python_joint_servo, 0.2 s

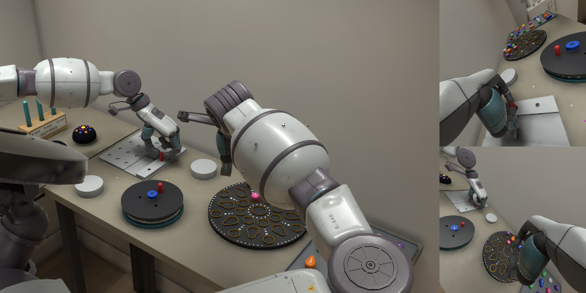R joints 139 30 -83 112 79 -73 47, 679 97 234, 0 -1 -100, 78 62 -1, 13, tips 24 35 133, 26 82 135, 9 54 93. L joints -31 104 58 92 122 -52 -48, 727 493 29, 1 0 -100, -63 78 0, 2, tips 24 -41 133, 27 -72 135, 9 -54 92. Torso joints 280. Camera 20 -719 962, 51 67 -54, 80 -60 2
right.servo_j([2.427, 0.522, -1.452, 1.951, 1.377, -1.266, 0.827])
right.gripper.move(0.013)
right.move_thumb(0.024, 0.035, 0.133)
right.move_index(0.026, 0.082, 0.135)
right.move_middle(0.009, 0.054, 0.093)
left.servo_j([-0.537, 1.811, 1.004, 1.613, 2.133, -0.901, -0.845])
left.gripper.move(0.002)
left.move_thumb(0.024, -0.041, 0.133)
left.move_index(0.027, -0.072, 0.135)
left.move_middle(0.009, -0.054, 0.092)
torso.move(0.280)

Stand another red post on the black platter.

right.move_index(0.025, 0.081, 0.136)
right.move_middle(0.009, 0.055, 0.093)
left.servo_j([-0.535, 1.811, 1.005, 1.614, 2.133, -0.903, -0.843])
left.gripper.move(0.000)
left.move_thumb(0.024, -0.045, 0.131)
left.move_index(0.028, -0.068, 0.134)
left.move_middle(0.009, -0.054, 0.088)
